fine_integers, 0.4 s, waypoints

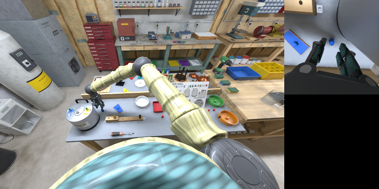R 778 178 98, 0 1 -100, 49 87 1, 42. Base. Head -20 48. Camera 124 -27 871, 63 -23 -74, -34 -94 0
77793,17830,9776,8015,30354,113,4197,0,0,0,-3484,8385

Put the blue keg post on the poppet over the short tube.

77805,17922,4448,8015,30354,117,4198,2,0,-3,-3458,8375
